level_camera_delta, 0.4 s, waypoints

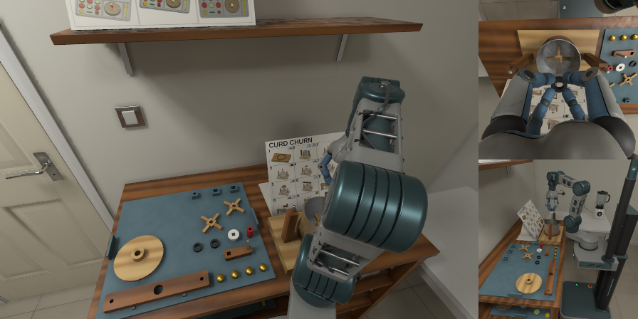R 287 431 439, 0 100 0, -83 0 56, 26, tips 0 -21 157, 24 0 157, 0 24 158, -22 0 157. Base. Head -13 38. Camera 709, 0 62 79, 100 0 0

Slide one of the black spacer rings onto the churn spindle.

R501509497500499500485t500506498i493500497m500491496r507500497 B500500500 E501500
